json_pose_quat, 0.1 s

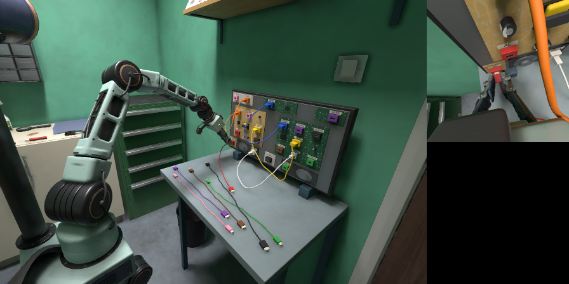R 728 136 107, 64 -9 -77, -14 -99 0, 17. Base. Camera -14 -516 488, 65 67 -37, 72 -69 2
{"arm": {"position": [0.728, 0.136, 0.107], "rotation": [0.022, 0.937, -0.067, 0.342], "gripper": 0.017}, "base": [0.000, 0.000, 0.000]}

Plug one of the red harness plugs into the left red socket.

{"arm": {"position": [0.738, 0.134, 0.107], "rotation": [0.022, 0.936, -0.067, 0.345], "gripper": 0.000}}
